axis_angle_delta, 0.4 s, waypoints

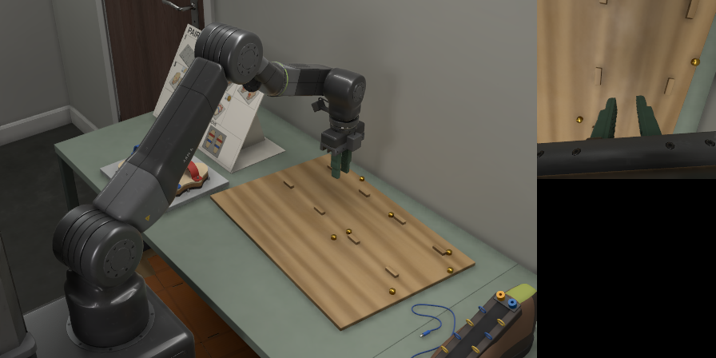R 735 96 116, -1 0 -100, 99 14 0, 25. Base. Camera -298 -968 1071, 50 66 -55, 79 -61 -1

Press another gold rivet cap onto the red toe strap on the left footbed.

position: 5.9 -9.6 -2.9; rotation: -0.16 -0.13 0.98 1.3
base: 0.0 0.0 0.0
